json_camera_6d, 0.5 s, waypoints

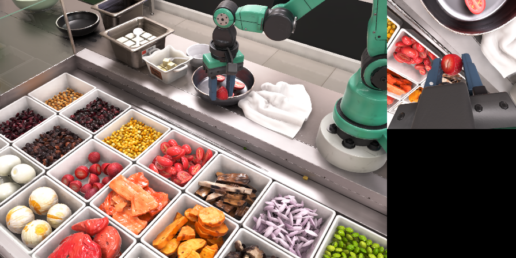R 60 -81 801, 0 74 68, 94 -23 25, 29. Camera 643, -1 -74 -67
{"arm": {"position": [0.060, -0.081, 0.801], "rotation": [-0.344, -0.634, 0.693, 0.939, -0.233, 0.253], "gripper": 0.029}}

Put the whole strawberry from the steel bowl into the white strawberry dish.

{"arm": {"position": [-0.079, -0.016, 0.769], "rotation": [-0.749, -0.562, 0.350, 0.633, -0.453, 0.628], "gripper": 0.026}}
